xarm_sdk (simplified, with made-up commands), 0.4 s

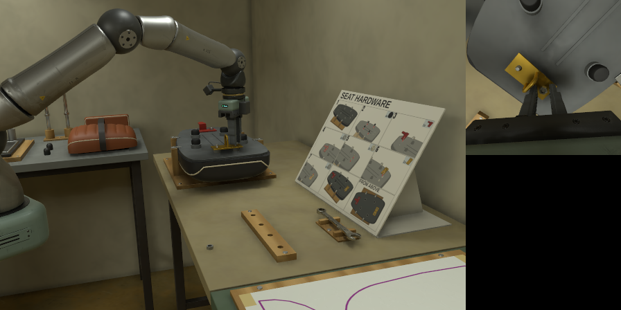R 679 -157 134, 0 0 -100, 96 28 0, 20. Base. Camera -273 -1050 418, 70 67 -25, 68 -73 -4
arm.set_servo_cartesian([678.6, -156.6, 134.1, -179.7, 0.0, 106.3])
arm.set_gripper_position(154)
base.move(0.0, 0.0, 0.0)

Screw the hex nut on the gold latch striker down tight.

arm.set_servo_cartesian([678.3, -157.7, 132.5, -179.7, 0.0, 112.8])
arm.set_gripper_position(0)
base.move(0.1, 0.0, 0.0)
